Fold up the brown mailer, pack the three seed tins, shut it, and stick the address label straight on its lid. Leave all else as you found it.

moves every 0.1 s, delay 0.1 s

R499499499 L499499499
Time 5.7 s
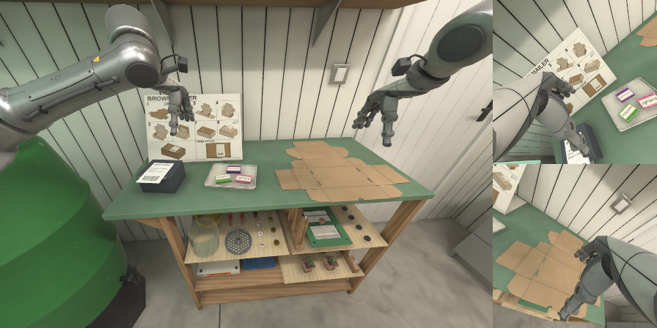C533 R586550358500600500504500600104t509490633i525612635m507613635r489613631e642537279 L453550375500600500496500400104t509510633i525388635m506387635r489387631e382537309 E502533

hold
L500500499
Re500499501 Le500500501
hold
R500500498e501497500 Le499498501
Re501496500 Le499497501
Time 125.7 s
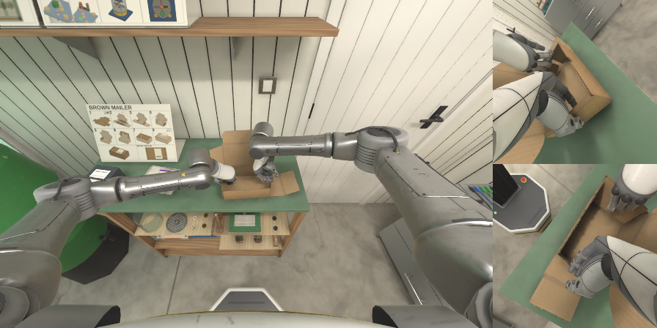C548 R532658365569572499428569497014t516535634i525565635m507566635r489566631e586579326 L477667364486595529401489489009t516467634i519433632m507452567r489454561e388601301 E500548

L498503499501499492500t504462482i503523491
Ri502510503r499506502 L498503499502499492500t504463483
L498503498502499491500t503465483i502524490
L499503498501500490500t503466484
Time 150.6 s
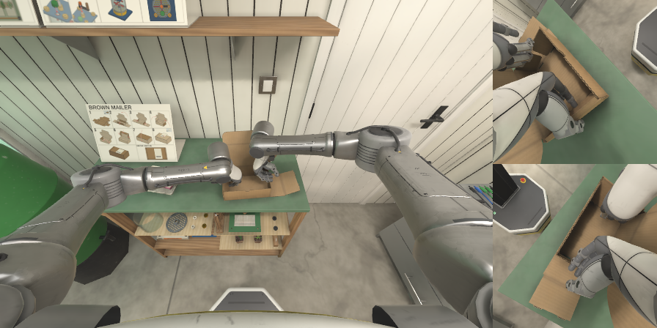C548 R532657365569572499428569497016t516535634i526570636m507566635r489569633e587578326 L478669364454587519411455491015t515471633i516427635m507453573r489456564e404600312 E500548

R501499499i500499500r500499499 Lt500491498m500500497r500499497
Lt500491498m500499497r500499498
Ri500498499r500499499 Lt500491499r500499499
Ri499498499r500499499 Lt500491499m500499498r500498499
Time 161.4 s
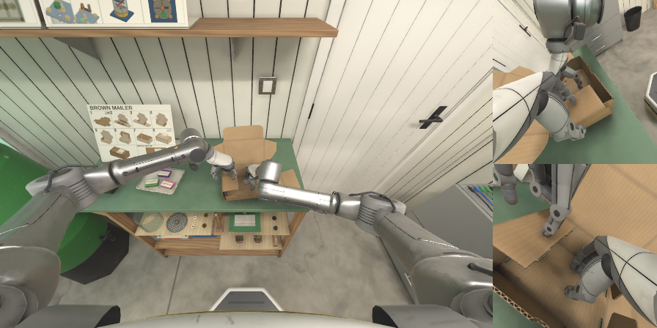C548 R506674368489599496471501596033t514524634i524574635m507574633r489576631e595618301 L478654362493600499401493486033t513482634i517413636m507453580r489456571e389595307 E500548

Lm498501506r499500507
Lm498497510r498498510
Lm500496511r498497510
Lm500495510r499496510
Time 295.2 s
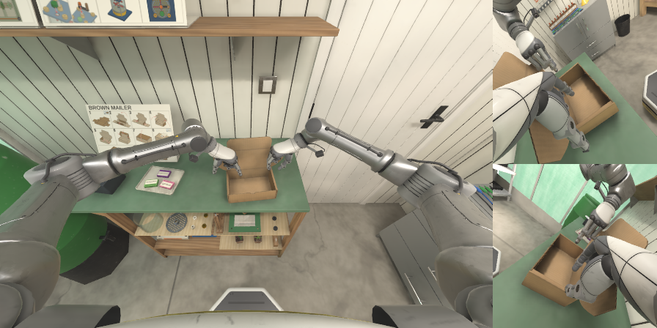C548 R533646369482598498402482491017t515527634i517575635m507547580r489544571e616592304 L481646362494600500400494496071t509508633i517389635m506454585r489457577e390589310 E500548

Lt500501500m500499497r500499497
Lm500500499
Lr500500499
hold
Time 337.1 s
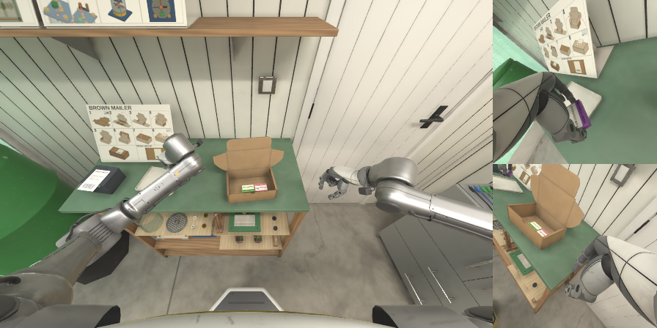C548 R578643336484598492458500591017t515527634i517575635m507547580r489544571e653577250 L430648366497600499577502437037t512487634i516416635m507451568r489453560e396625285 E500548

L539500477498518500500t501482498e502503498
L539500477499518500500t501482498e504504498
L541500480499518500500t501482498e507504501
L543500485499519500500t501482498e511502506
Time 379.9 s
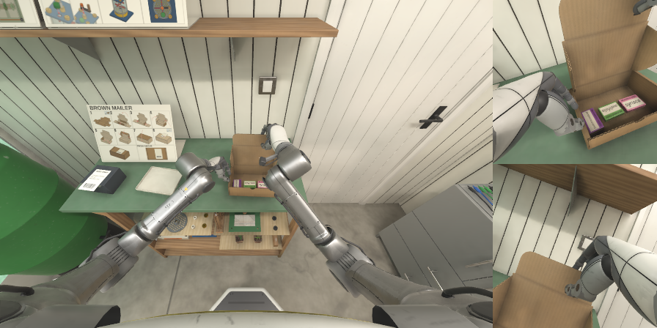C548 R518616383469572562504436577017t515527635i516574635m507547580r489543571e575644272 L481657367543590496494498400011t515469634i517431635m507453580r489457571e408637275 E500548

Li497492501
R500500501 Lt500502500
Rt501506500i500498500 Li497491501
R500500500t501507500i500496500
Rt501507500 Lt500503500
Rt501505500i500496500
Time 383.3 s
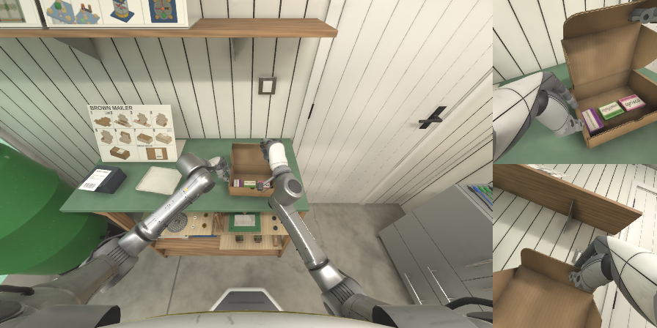C548 R519623380471547584503413549000t519551631i518565635m507549567r489547560e570650254 L481657367543590496494499400013t515470634i516429635m507453580r489457571e408637276 E500548

R500507496t500499500i499500500e510499498 Lt500500501
R500508494i500501500e508500496
R501507494t500498500e507500495
R501507494e507500495 Li496487502
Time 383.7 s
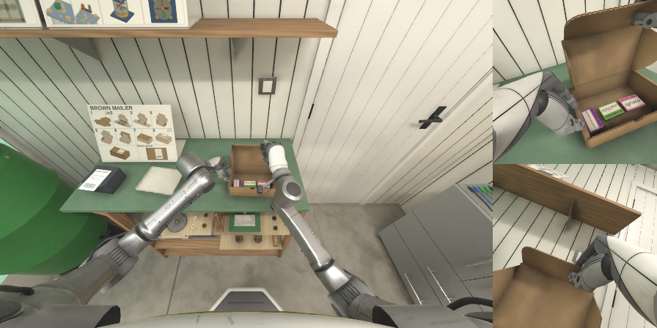C548 R518625377471547584503413550000t519550631i517570636m507549567r489547560e574650253 L481657367543590496494498400012t515469634i516429635m507453580r489457571e408637276 E500548

R500507494t499497500i500499499e508500495 Lt500501500
R500507494t498489502i500503499m500499504r500498503e508500496
R500508494t497485503i499503499m500498507r500499505e507500495
R500510494t497486502i499502499m500498508r500497508e507500495
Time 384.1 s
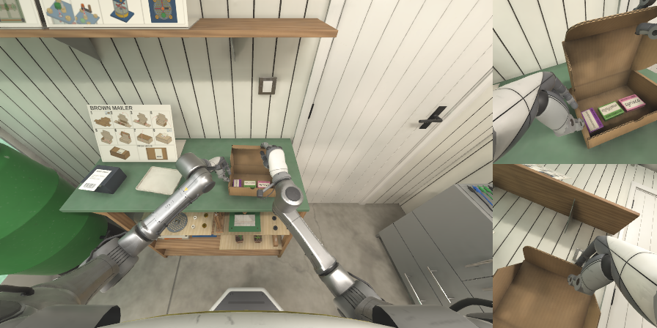C548 R518627374472547584503413550005t517540633i517576636m507548572r489546564e577650251 L481657367543590496494499400012t515470634i516429635m507453580r489457571e408637276 E500548

R500512495t498491501m500500507r500499507e506500494
R501515498i500496499m500500505r500497508e503500495 Lt500501500
R501517502t499497501i500492499r500499507
R501516507i501488498m499500502
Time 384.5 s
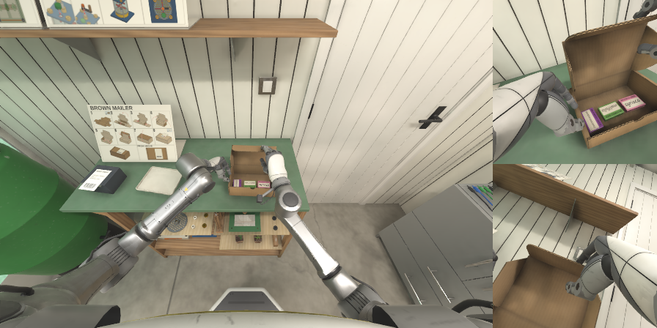C548 R518631373472547584503413549017t515531634i516583636m507547579r489543574e578650249 L481657368543590497494499400013t515470634i516429635m507453580r489457571e408637276 E500548

R502514512t500499500i501487498r500500501
R502512515i501488499m500500501r500500497
R502511515i500489499 Lt500499500
R502510514r500501497
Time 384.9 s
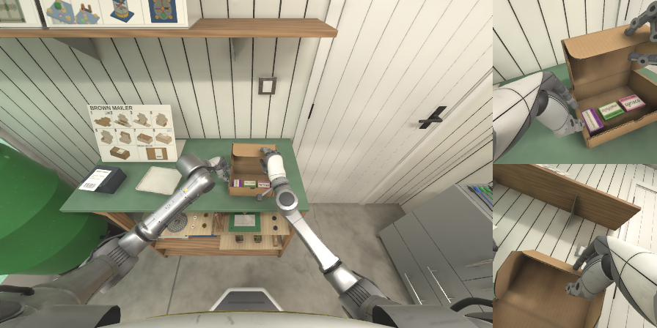C548 R518635378471546584503413549015t515530634i516577636m507547580r489543573e580649254 L481657367543590497494499400013t515470634i516429635m507453580r489457571e408637276 E500548

R502509512i501489498
R502507508
Ri501490498
Li497486502
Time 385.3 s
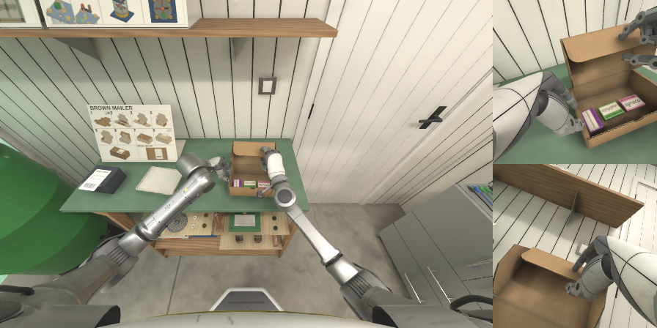C548 R519637381471547584503413549013t515530634i517572635m507547580r489544571e582648257 L481657367543590496494499400013t515470634i516429635m507453580r489457571e408637276 E500548

Ri500493499
Rt500497500i500497499
R500500493t499494500i500503500
R500495484499501500500t499491500i500508500
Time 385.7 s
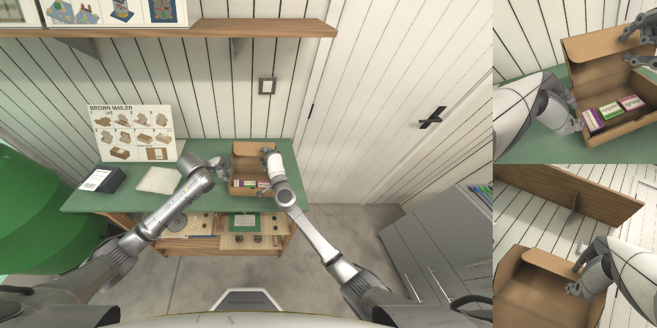C548 R519637379471547583503413550016t515527634i516573635m507547580r489544571e581648255 L481657367543590497494499400012t515470634i516430635m507453580r489457571e408637275 E500548

R500486481497501501500t499491500i500511500e489506479
R499478482494501501500i499510500e500502491
R498474485491501501500i500508500e515495508
R496475487487501500500i500503500e522490523
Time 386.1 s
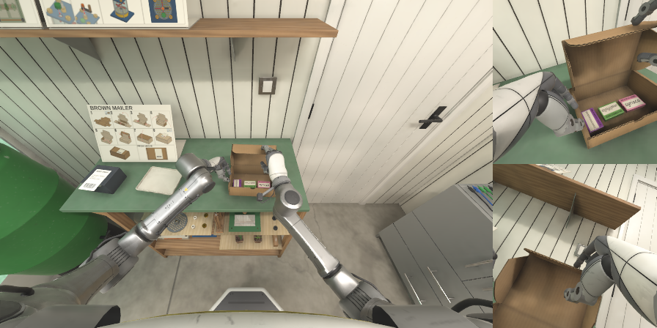C548 R518628372471553580505418557031t513519634i516586635m507547580r489544571e582649252 L481657367543590497494499400012t515470634i516429636m507453580r489457571e408637276 E500548

R495477489483501500500i500499500e520488532 Li496485502
R495480492481501500500i500497500e512487536
R496482497481501500500i500497500e504486538
R497484501481500501500e499486539
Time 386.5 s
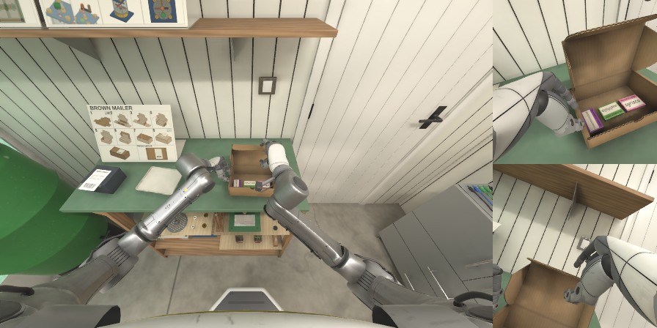C548 R516620367471572563506435576031t513518634i516584635m507547580r489544571e587643266 L481657367543590497494499400012t515470634i516430636m507453580r489457571e408637275 E500548

R499486504481500501500e496485540
R499487506481500501500
R499488507481500501500 Li496484501
R499488507481500501500
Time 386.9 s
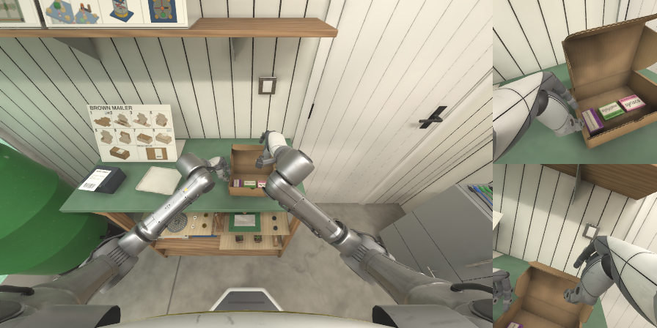C548 R516615369469586541507460591031t513518634i516584635m507547580r489544571e585637282 L481657367543590497494499400012t515470634i516430636m507453580r489457571e408637275 E500548

R500488507481500501500
R500489508482500501500
R499493510482500501500
R498498513481500501500
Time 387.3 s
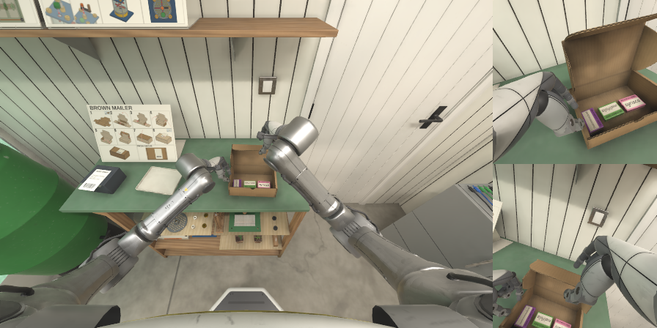C548 R515612371467593515507487599031t513518634i516584635m507547580r489544571e579629296 L481657367543590497494499400012t515470634i516429635m507453580r489457571e408637275 E500548

R498503516481500501500e489480525 Li496484501
R498506517482500501500
R499507517482500501500
R499507517482500501500 Lt500501500
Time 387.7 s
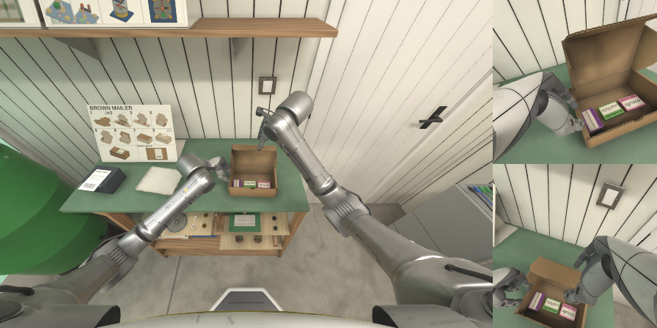C548 R514614377465593487507516598031t513518634i516584635m507547580r489544571e573621306 L481657367543590496494499400012t515469634i516429635m507453580r489457571e408637275 E500548

R499506515485500501500 Li496484502
R499506512488500501500e497484515
R500503508493501500500e502488510
Re501495504
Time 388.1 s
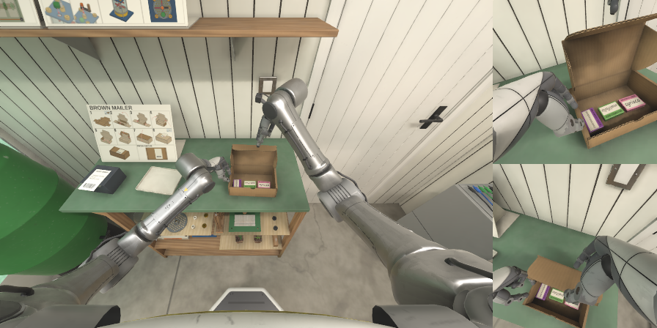C548 R514616381463588470507535594031t513518634i516584635m507547580r489544571e571614312 L481657367543590496494499400012t515470634i516429635m507453580r489457571e408637275 E500548

R500500500500500500500
hold
R500501501
R500507505497500500500e504494503
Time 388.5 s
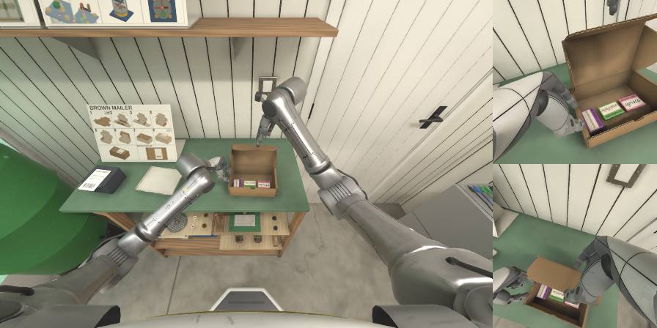C548 R513616381463588470507535593031t513518634i516584635m507547580r489544571e571614312 L481657367543590496494499400013t515470634i516429635m507453580r489457571e408637275 E500548

R500514509493500501500e508488507
R500517508493500501500e505491506
R500518503494500500500
R500514495
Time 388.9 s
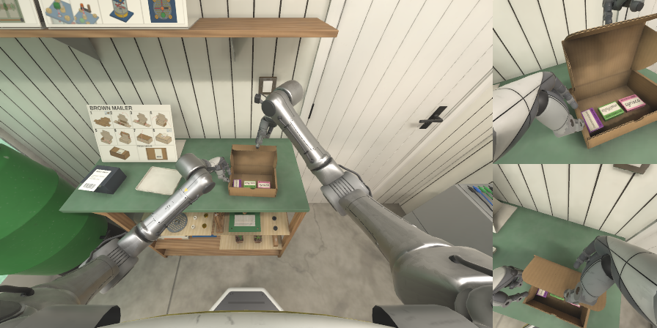C548 R513623384463584461506544589031t513518634i516584635m507547580r489544571e573611314 L481657367543590496494499400013t515470634i516429635m507453580r489457571e408637275 E500548

R499511487
R499511483504500500500 Lt500499500
R499511482509500500500
R499511483513500499500
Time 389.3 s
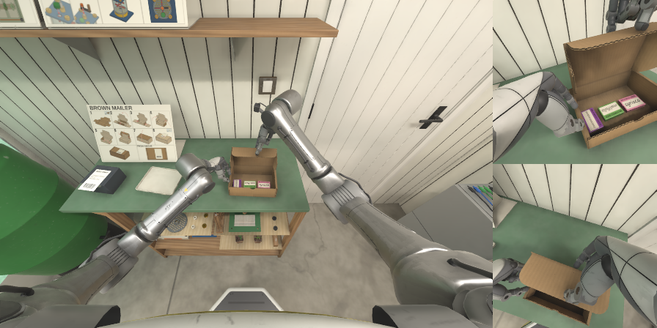C548 R513628377463587466506539592031t513518634i516584635m507547580r489544571e575618308 L481657367543590496494499400013t515470634i516429635m507453580r489457571e408637275 E500548

R499511484516500499500 Li495483502
R500513484517500499500t500507499i501493499m500500499r500500499
R500515484517500499500t500507499m500500497r500500497
R499518484517500499500t500506499m500500497r500500497
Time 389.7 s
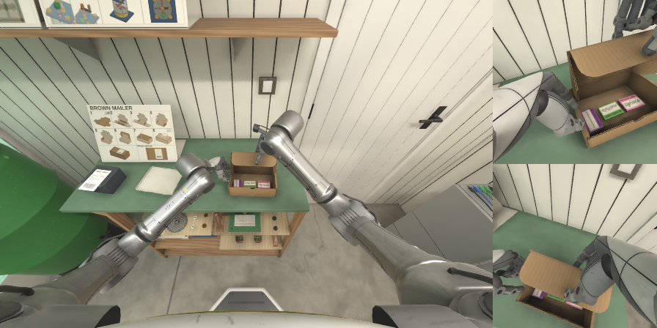C548 R512633371465593490507514599026t514521634i517580634m507547579r489544570e581628296 L481657367543590496494499400012t515469634i516429636m507453580r489457571e408637275 E500548

R499521484517500499500t500505499i500495500m500500497r500500497 Li496484502
R499523486517500499500t500505500m500500497r500501497
R499523488517500499500t500505500m500500497
R499524490516500499500t500503500i500499501m500500497r500501497
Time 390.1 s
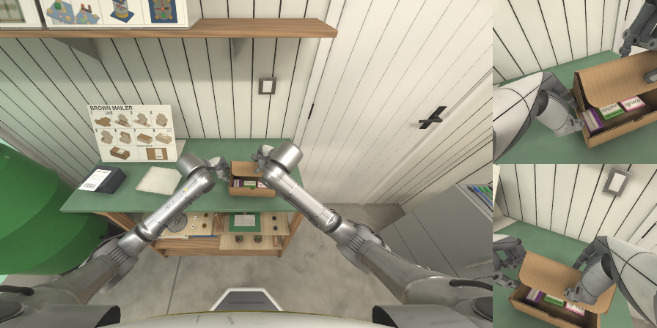C548 R512641366467593515507487599024t514522634i517577634m507547575r489545566e585638280 L481657367543590497494499400013t515469634i516427637m507454580r489457571e408637275 E500548

R500524492516500499500t500502500i500501501m500501497
R500523493517500499500t500501500i500502501m500501500r500499500e506515463 Li497486500
R500521493517500499500i500502500m500500502r500499502 Li497487500
R499518492512501496500t500501500m500500503r500499503
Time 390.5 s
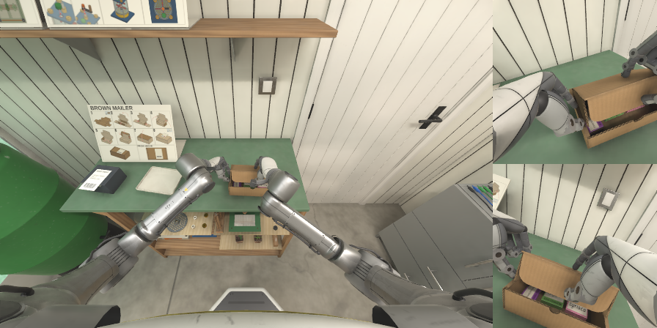C548 R512649363469588537506463593027t513520634i517579636m507548572r489544564e587644265 L481657367543590497494499400013t515469634i516427636m507453580r489457571e408637276 E500548

R498514491505503492500t500501500i499503500m500500507r500499506
R498509492497504490500t500499500i499504500m500500508r500499507 Li497488501
R499506494491505489500m499499507r500500504
R499505496487504492500m499500505
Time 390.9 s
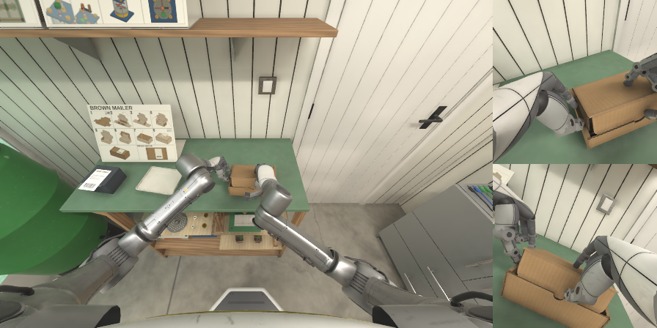C548 R512653359484591537506464593031t513519634i516585635m507547581r489543571e582646264 L481657367543590497494499400013t515470634i516428635m507453580r489457571e408637276 E500548

R500505497483502496500m500500501
R501505498482500499500m500500499
R501506497482500500500i500497500m500500498 Lt500501500i497488502
R500506497484500501500i500496500 Li497489502
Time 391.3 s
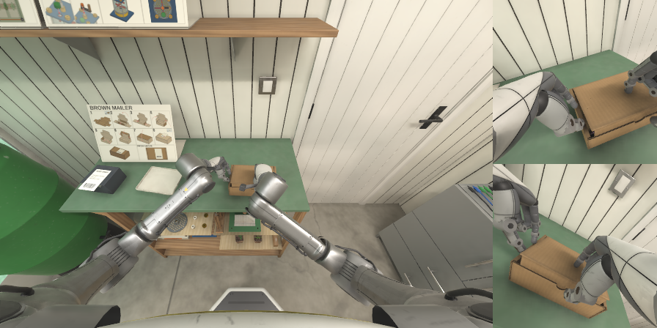C548 R512656357487598513507488599032t513519634i516586635m506547581r489544571e576645270 L481657367543590497494499400013t515470634i516428635m507453580r489457571e408637275 E500548

R500506498487500501500i500495500e495495512
R500505499492500500500i500494500
hold
hold
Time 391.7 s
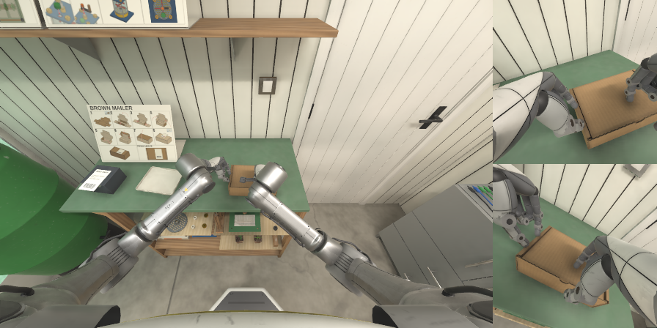C548 R512658355486599501507500600030t513518634i516583636m506547580r489544571e575643273 L481657367543590497494499400014t515470634i516428635m507453580r489457571e408637275 E500548

L500500500500500500500t500499500
hold
Li498494500
Li499500500
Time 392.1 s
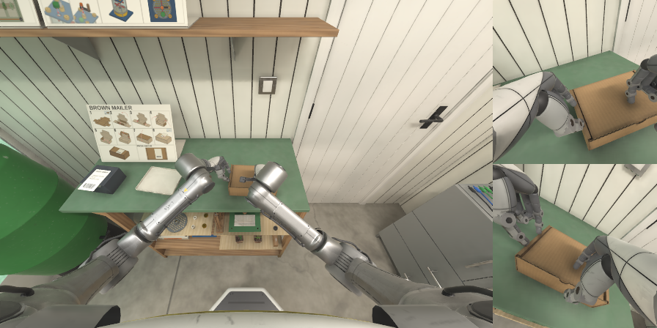C548 R512657355486599500507501600029t513518634i516581635m506547580r489544571e575643273 L481657367543590497495500400016t515470634i515421637m507453580r489457571e408637274 E500548

Ri500500499 Li499501500
L500499499500500500500i499503500
R500500499i501501500 Li500504499
Li500506499
Li501505499
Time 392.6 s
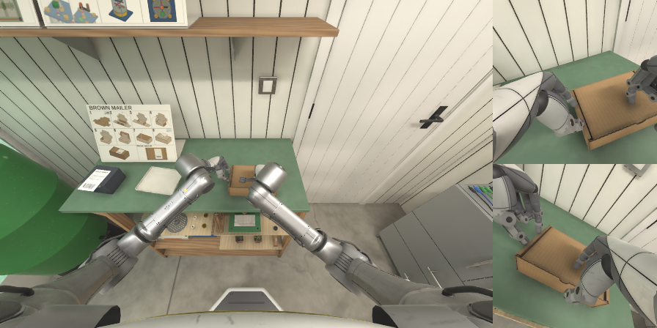C548 R512658355486599500507501600029t513519634i517581635m506547580r489544571e575643272 L481657367543590497495500400015t515470634i515424636m507454580r489457571e408637274 E500548

R500499499t500499500i500502500 Lt500502500i501503499
R500490499t500498500i500504500 L501504498499500501500t499504500i500499499
R501479499 L501509498497500501500i500498500
R512472497500498500500 L499500498
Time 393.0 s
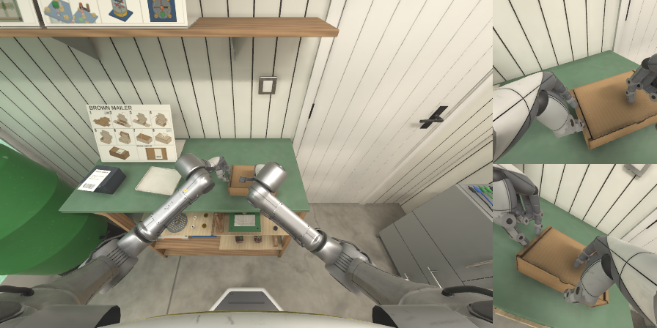C548 R512655355486599500507501600032t513518634i517584635m506547580r489544571e574643274 L481657367543590497495499400015t515471634i517427635m507453580r489457571e408637274 E500548

R525471494500495500500i499500500 L495489498498500501500
R539480490500492501500 L486480495500502502500i499499500
R548491486500489501500e547495484 L475475489501505503500
R552496484500488501500e553492479 L465480482501507504500
